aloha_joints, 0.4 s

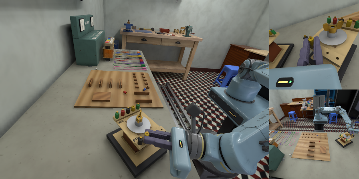R joints -64 77 -52 57 -76 45 -65, 730 423 114, 97 -26 -1, -26 -97 2, 10. Torso joints 444. Base. Camera 808 643 377, -11 -85 -51, -99 7 9
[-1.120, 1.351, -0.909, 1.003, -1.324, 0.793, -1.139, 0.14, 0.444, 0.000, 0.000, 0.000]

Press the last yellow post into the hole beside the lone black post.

[-1.116, 1.370, -0.908, 0.994, -1.323, 0.798, -1.130, 0.00, 0.444, 0.000, 0.000, 0.000]
